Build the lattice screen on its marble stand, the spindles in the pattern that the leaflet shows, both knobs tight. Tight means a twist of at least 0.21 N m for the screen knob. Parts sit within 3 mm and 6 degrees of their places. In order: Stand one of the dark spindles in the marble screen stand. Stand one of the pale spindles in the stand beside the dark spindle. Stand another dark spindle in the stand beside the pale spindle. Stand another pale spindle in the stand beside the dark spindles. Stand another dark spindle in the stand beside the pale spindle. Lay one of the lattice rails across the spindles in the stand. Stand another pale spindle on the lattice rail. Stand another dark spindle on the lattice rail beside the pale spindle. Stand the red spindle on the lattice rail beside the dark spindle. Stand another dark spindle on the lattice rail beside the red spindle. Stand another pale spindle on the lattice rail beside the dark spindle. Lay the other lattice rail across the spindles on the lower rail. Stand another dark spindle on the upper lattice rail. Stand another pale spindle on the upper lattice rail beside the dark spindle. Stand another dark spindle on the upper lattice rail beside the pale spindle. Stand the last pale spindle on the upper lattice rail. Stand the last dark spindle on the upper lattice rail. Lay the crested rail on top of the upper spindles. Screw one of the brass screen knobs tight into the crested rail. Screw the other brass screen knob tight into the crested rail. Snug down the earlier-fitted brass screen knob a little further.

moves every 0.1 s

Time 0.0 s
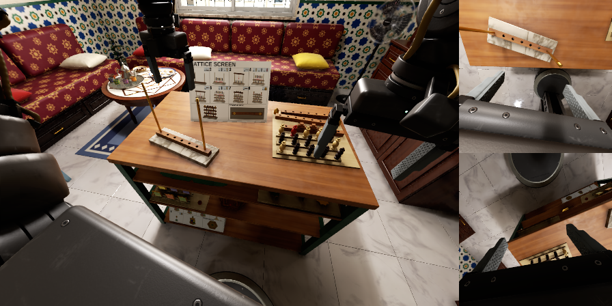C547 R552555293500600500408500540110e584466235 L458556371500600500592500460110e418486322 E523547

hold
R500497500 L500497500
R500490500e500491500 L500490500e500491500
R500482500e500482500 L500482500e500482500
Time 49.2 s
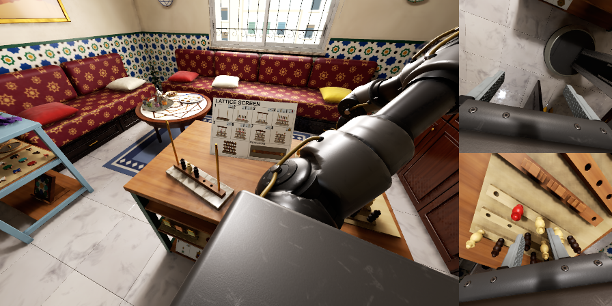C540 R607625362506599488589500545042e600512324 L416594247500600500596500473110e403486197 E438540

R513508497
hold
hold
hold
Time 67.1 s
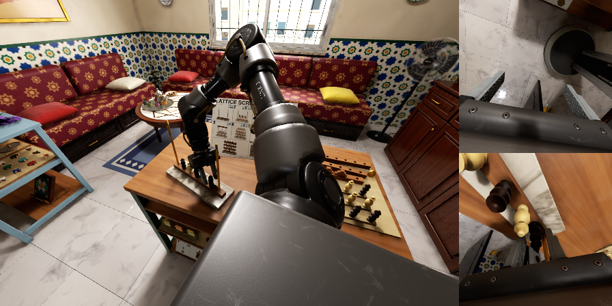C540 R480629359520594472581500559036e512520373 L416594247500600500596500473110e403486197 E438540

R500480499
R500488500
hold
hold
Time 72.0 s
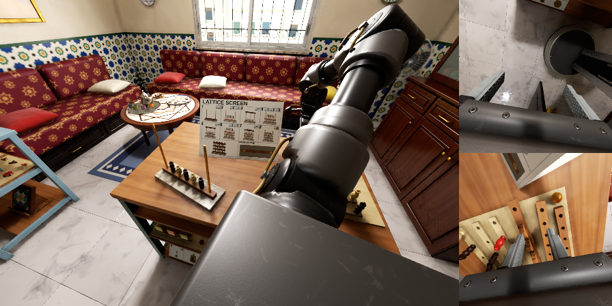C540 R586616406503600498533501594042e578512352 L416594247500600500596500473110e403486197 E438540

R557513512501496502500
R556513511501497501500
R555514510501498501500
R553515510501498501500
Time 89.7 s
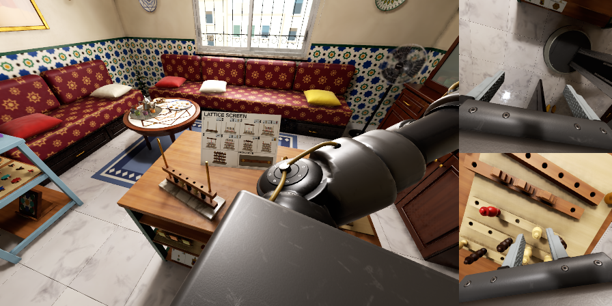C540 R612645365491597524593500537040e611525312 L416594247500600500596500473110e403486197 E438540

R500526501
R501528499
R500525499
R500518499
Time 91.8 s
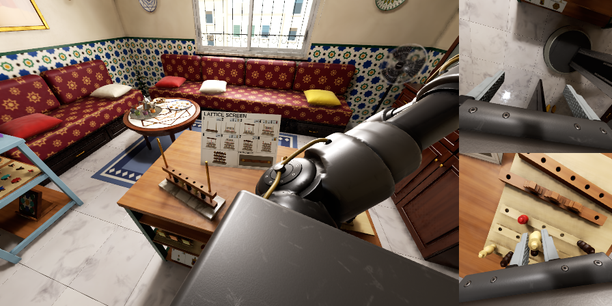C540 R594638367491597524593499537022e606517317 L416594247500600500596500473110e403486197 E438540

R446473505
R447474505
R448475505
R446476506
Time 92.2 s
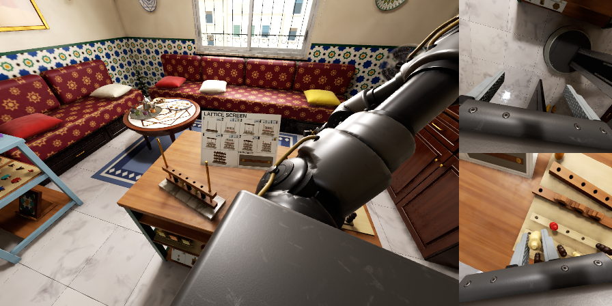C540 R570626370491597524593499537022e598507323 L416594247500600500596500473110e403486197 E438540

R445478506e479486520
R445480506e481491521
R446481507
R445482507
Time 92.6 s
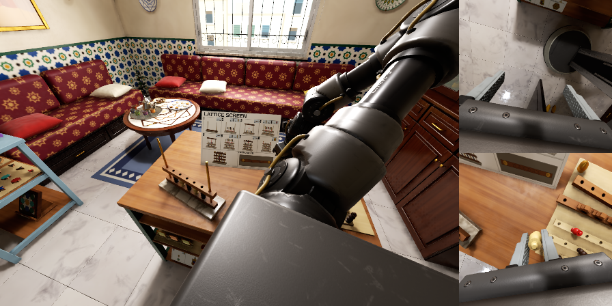C540 R549618372491597524593500536022e589503332 L416594247500600500596500473110e403486197 E438540

R443483508
R442484509
R442486509
R442488508
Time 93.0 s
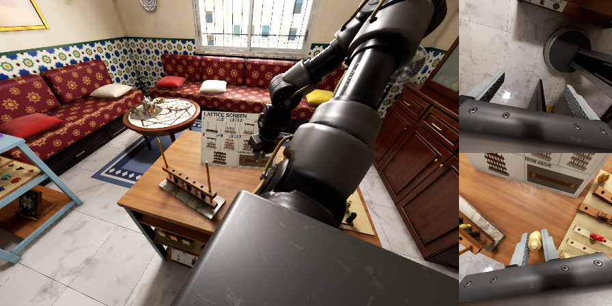C540 R526613376491597524593499536022e574499345 L416594247500600500596500473110e403486197 E438540

R442490508
R442492508
R441494507e448497524
R440496505e444495520
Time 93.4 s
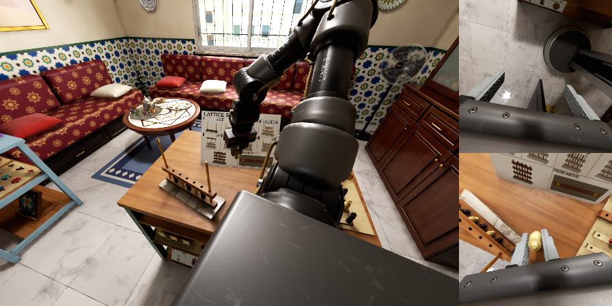C540 R503610379491597524593499536022e555499356 L416594247500600500596500473110e403486197 E438540

R440498503e441496515
R439501502e439497511
R440504501e443504511
R440506500e449513514
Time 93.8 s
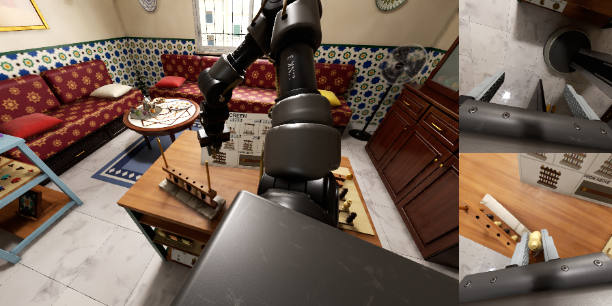C540 R479611380491597524593499536022e531498361 L416594247500600500596500473110e403486197 E438540

R441509498e452520515
R443512497e455524514
R443514496e453525510
R443515495e453526507
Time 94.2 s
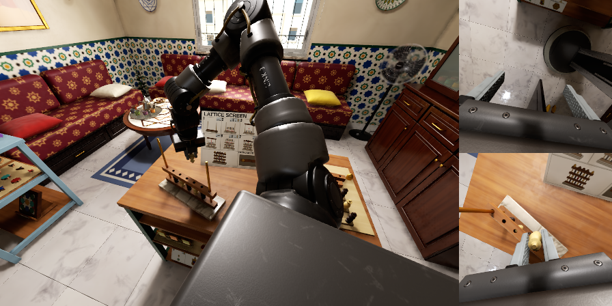C540 R456616379491597524593499536022e511507366 L416594247500600500596500473110e403486197 E438540

R446515495e452521500
R451515496e457520498
R462514497e468520499
R474512498
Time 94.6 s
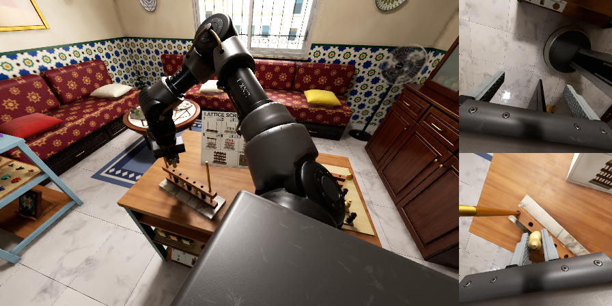C540 R439622377491597524593499536022e494515367 L416594247500600500596500473110e403486197 E438540

R487508499
hold
hold
hold
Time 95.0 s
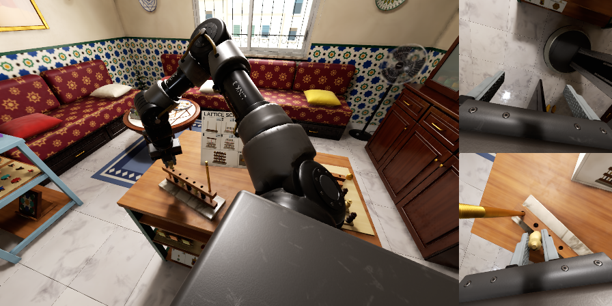C540 R436623377491597524593500536022e490517366 L416594247500600500596500473110e403486197 E438540

hold
R498505508
R495511513
R496516512499500500500
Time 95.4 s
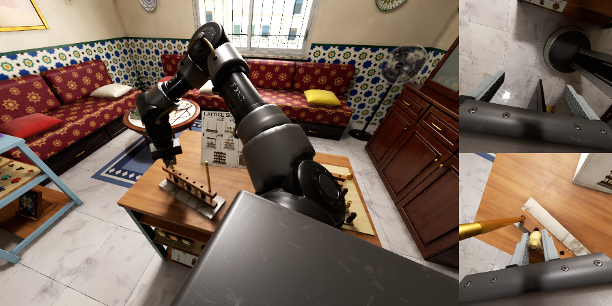C540 R435625380491597524593500536022e489519367 L416594247500600500596500473110e403486197 E438540

R498516506
R499514502
R500512499
R500507499
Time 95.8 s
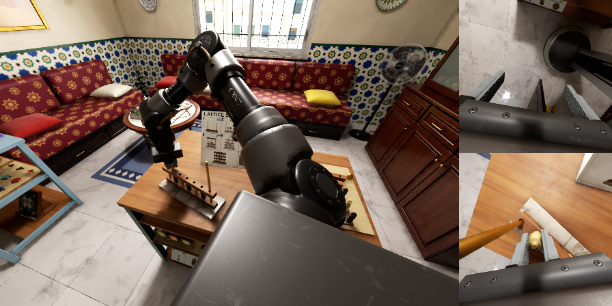C540 R435632381491597524593500536022e488523368 L416594247500600500596500473110e403486197 E438540

hold
R500500500
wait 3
R500500500500500500514
hold
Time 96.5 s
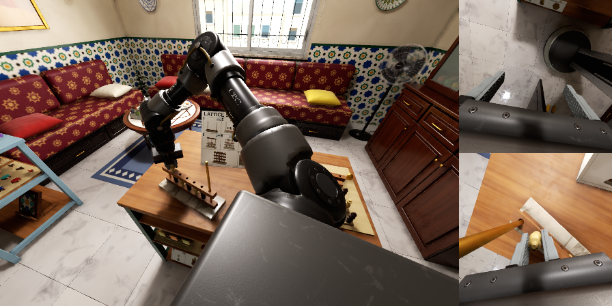C540 R435632381491597524593500536022e488524368 L416594247500600500596500473110e403486197 E438540

hold
hold
hold
hold
R500489499
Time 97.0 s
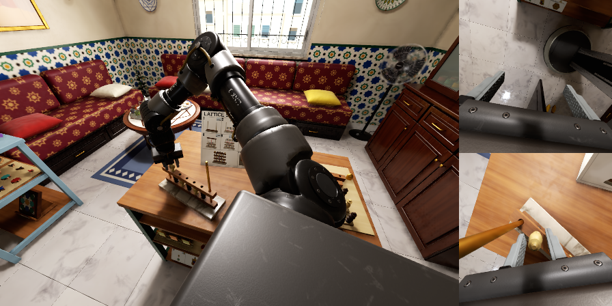C540 R435632381491597524593500536036e488524368 L416594247500600500596500473110e403486197 E438540

R501476499
R505461498
R513454497
R524453495499500499500
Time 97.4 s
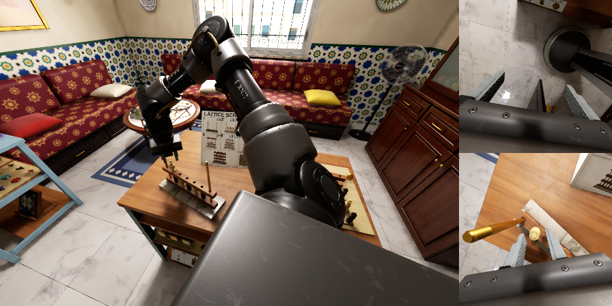C540 R437619380490597524593500537036e494515366 L416594247500600500596500473110e403486197 E438540

R536458493498500499500e545476502
R547467491497500499500
R554477490497500499500
R558487491498500498500
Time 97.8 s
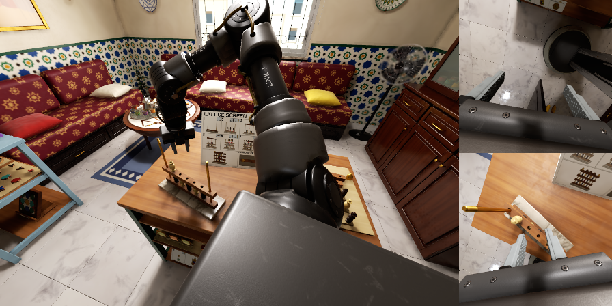C540 R454605377491597521593501537036e514507367 L416594247500600500596500473110e403486197 E438540

R559494493498500498500
R560502496
R561507498498501499503
R560512499
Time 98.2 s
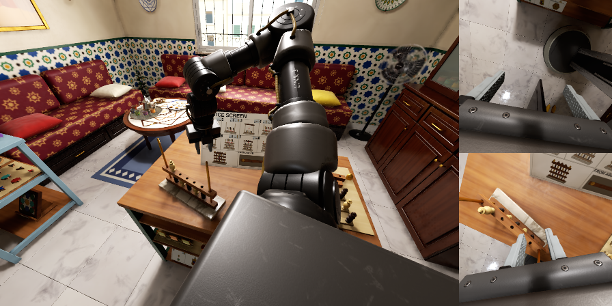C540 R477604375492598519593501537036e538512370 L416594247500600500596500473110e403486197 E438540

R559515500499500499500e559524498
R557517499499500498500e553514490
R556517499499500498500e550504483
R555518497e548504480
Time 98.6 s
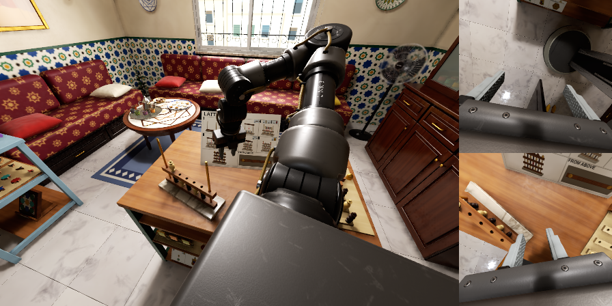C540 R499611374493598517593500537039e560519366 L416594247500600500596500473110e403486197 E438540

R555519496499500499500e546497475
R556520493
R557519491499501499503
R556519487
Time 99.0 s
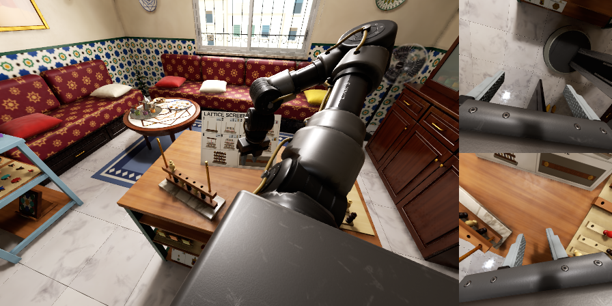C540 R518617373493598516593501537039e577517355 L416594247500600500596500473110e403486197 E438540

R555520484499500499500
R554520480499500499500
R552520478
R551520474499500499500
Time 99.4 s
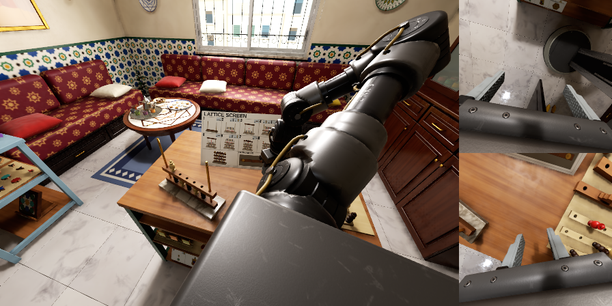C540 R542626365494599515593500537042e590515342 L416594247500600500596500473110e403486197 E438540

R550520472
R549520470498500499500
R548520469
R546521470
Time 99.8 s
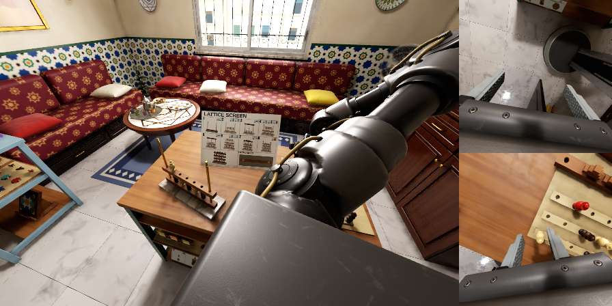C540 R561634354494599514593500537042e601517327 L416594247500600500596500473110e403486197 E438540

R543521472
R534519477e513506476
R524516483e503501493
R513510491
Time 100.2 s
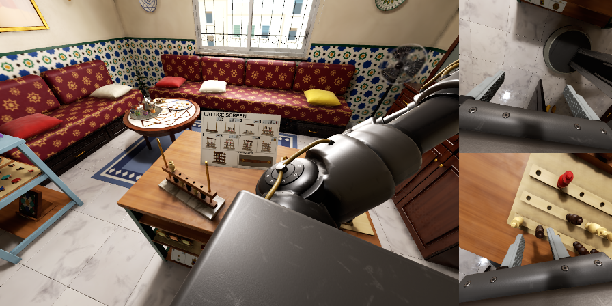C540 R575642344494599513593500537042e607520317 L416594247500600500596500473110e402486197 E438540

hold
hold
hold
hold
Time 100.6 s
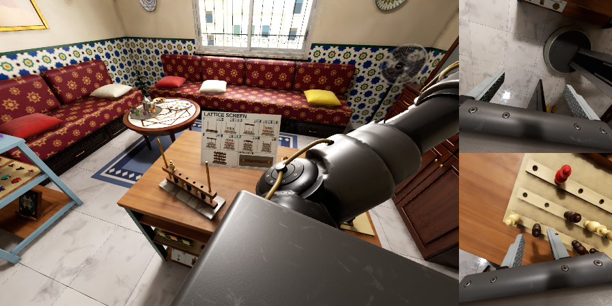C540 R577643343495599513593500537042e607520316 L416594247500600500596500473110e403486197 E438540

R500508500
R500517500
R500525500
R501528500
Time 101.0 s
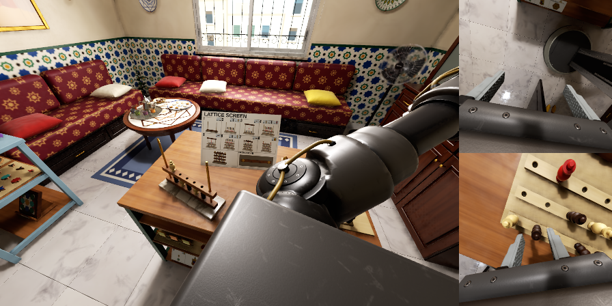C540 R577649343495599513593500537042e609526318 L416594247500600500596500473110e403486197 E438540

R501525500
R500519500
R499510499
hold
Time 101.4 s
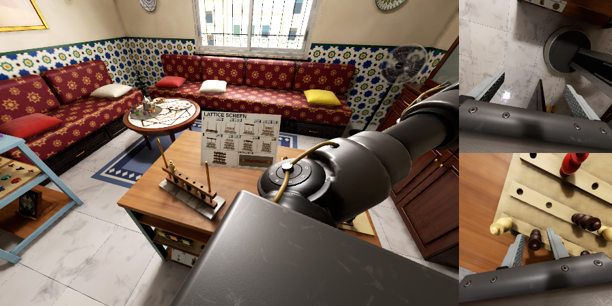C540 R577657343495599513593500537042e610533321 L416594247500600500596500473110e403486197 E438540

hold
R500499500499501500460
R500499500499501500460
R500500500500500500460
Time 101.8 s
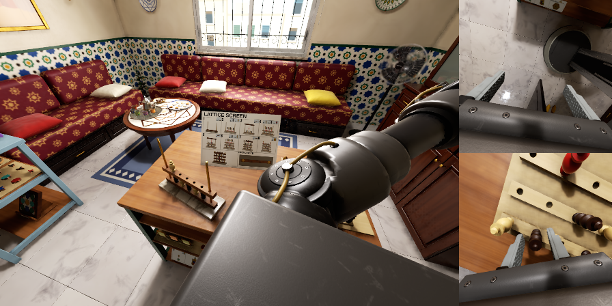C540 R577657343495599512593500536038e610533322 L416594247500600500596500473110e403486197 E438540

R500500500500500500462
hold
R500500500500500500500
hold
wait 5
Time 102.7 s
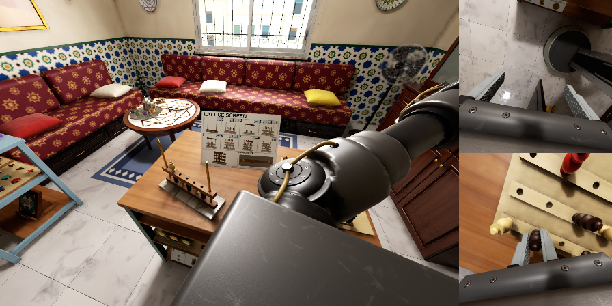C540 R577657343495599513593500536020e610533322 L416594247500600500596500473110e403486197 E438540

R500489500
R500478500
R496466502
R490459505
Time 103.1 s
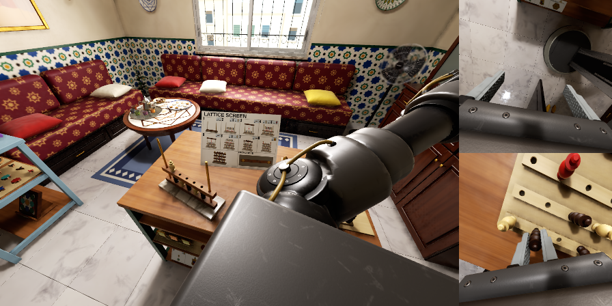C540 R576650344495599513593500536020e608526320 L416594247500600500596500473110e402486197 E438540

R480457511
R470459518
R460465524
R454470527
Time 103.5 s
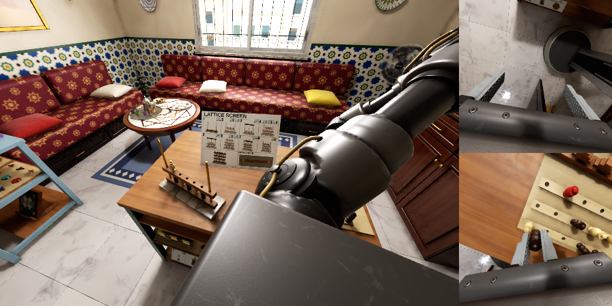C540 R566633350495599513593500536020e598511326 L416594247500600500596500473110e403486197 E438540

R452476528e469486534
R450480527e469492534
R448483526
R447484524
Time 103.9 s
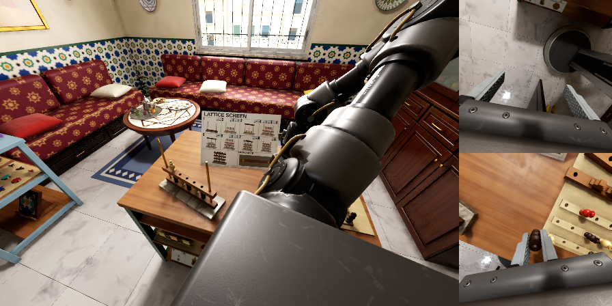C540 R546625361495599512593500536020e585506340 L416594247500600500596500473110e403486197 E438540

R446485523
R444486521
R443488519
R442489517
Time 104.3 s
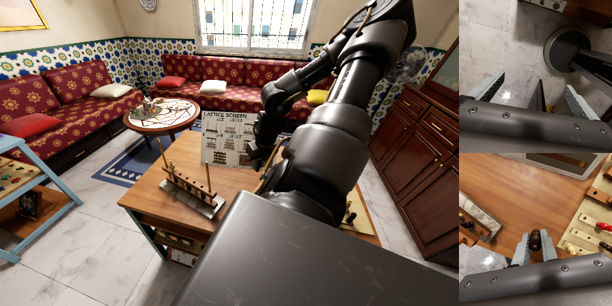C540 R525619370495599512593500536020e572507353 L416594247500600500596500473110e403486197 E438540

R441490516
R441490514e455505526
R440491513e449499522
R440492511e443493516
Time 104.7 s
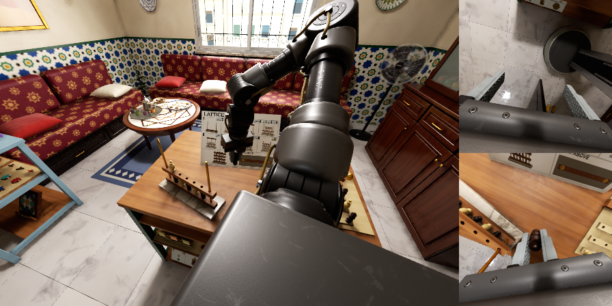C540 R502616376495599512593500536020e553509364 L416594247500600500596500473110e403486197 E438540

R440493509
R439494508
R438496506
R439499502
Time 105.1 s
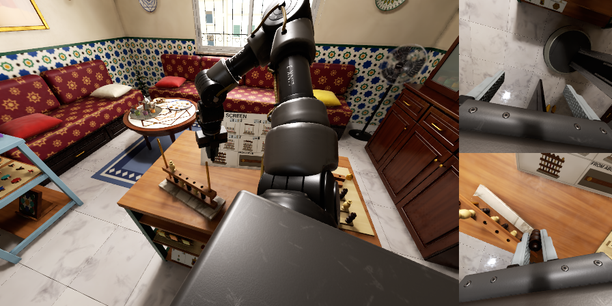C540 R478614379496599513593500536020e529506367 L416595247500600500596500473110e403486197 E438540

R439503497
R441508492e445511500
R447514486e455522505
R455518483e459523503
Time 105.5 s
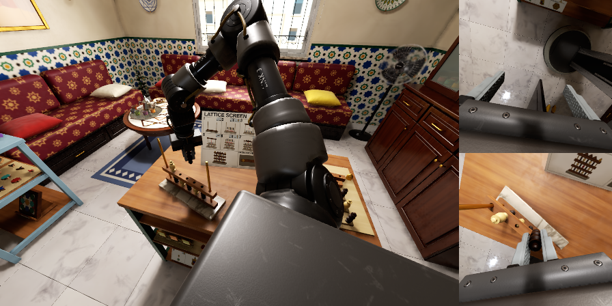C540 R455617377495599513593500536020e507509367 L416594247500600500596500473110e403486197 E438540

R467519485e465517499
R479517489
R489510494
hold
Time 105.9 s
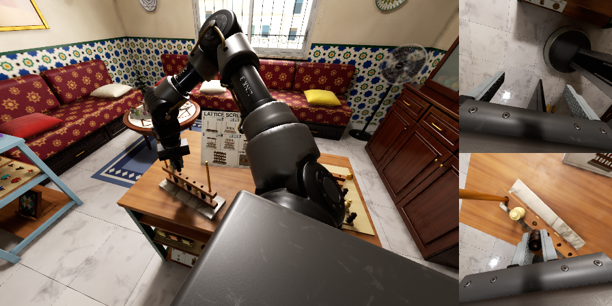C540 R445623372495599513593500536020e496514367 L416594247500600500596500473110e403486197 E438540

R500500500
hold
hold
hold
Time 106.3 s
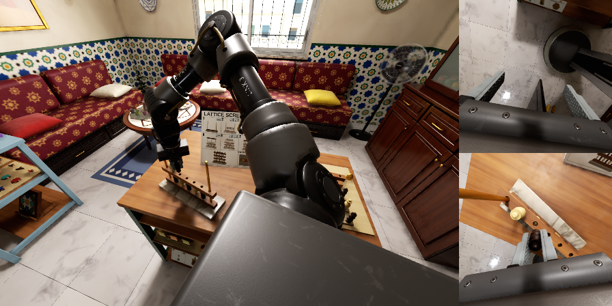C540 R445623372495599513593500536020e496514367 L416594247500600500596500473110e403486197 E438540

R498506505
R496513510
R497517509
R498515504
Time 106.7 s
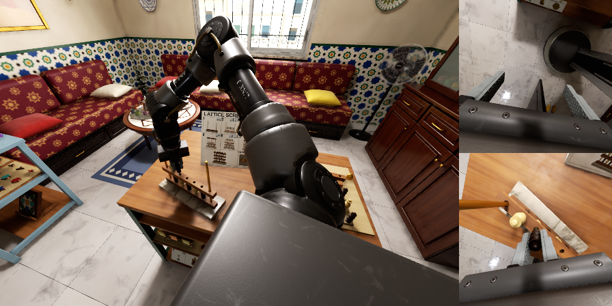C540 R444627375495599513593500536020e494517368 L416594247500600500596500473110e403486197 E438540

R499513501
R500511500
R501507499
hold
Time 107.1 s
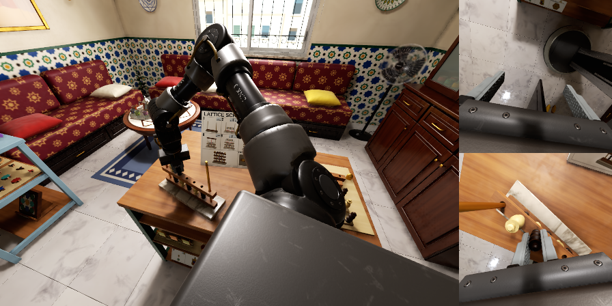C540 R444632375495599513593500536020e492520369 L416594247500600500596500473110e403486197 E438540

hold
hold
hold
R500500500500500500516
hold
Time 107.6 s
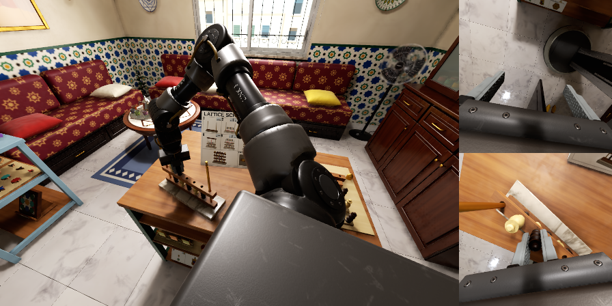C540 R444632375495599513593500536020e492520368 L416594247500600500596500473110e403486197 E438540

hold
hold
hold
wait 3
R500490500
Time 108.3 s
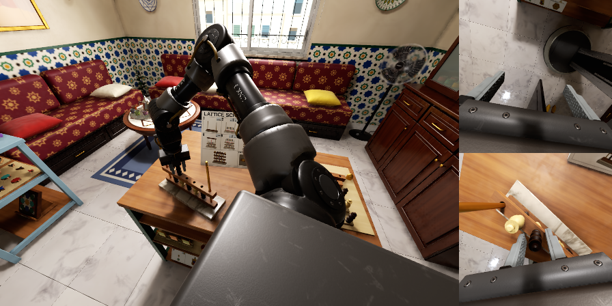C540 R444632375495599513593500536036e493520368 L416594247500600500596500473110e403486197 E438540

R500478500
R504463500
R512456500499499499500
R525455500
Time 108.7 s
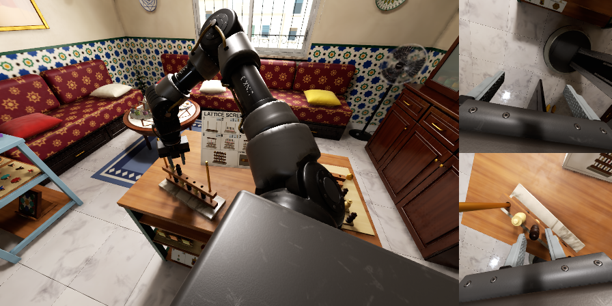C540 R445622375495599513593500536036e499512366 L416594247500600500596500473110e403486197 E438540

R537461501498499499500
R547471502498499499500
R553480502497499498500
R557487502497499498500e561503506
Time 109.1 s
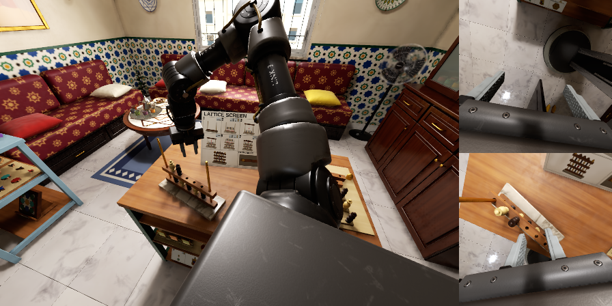C540 R462607375496599510593500538036e519505367 L416594247500600500596500473110e403486197 E438540

R558491503
R558494504498500499500
R559496505498500498503
R559498505
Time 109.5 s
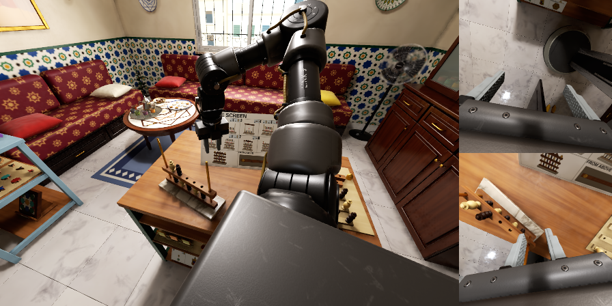C540 R485604377496600506592501538036e544511368 L416594247500600500596500473110e403486197 E438540

R558500506499499499504e556512488
R558502506e553509483
R558504506e550505478
R558508504500500498500
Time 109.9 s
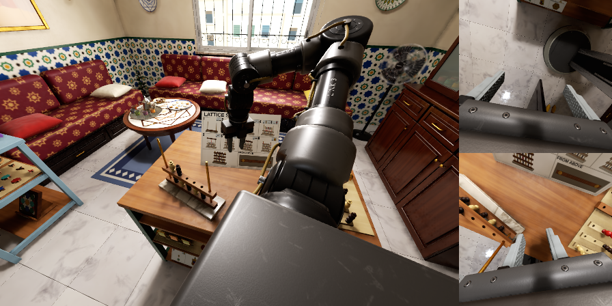C540 R508605379496600505592501540040e567516362 L416594247500600500596500473110e402486197 E438540

R559512503499500498500
R558515501499500499503
R556518500499500499500
R554520498
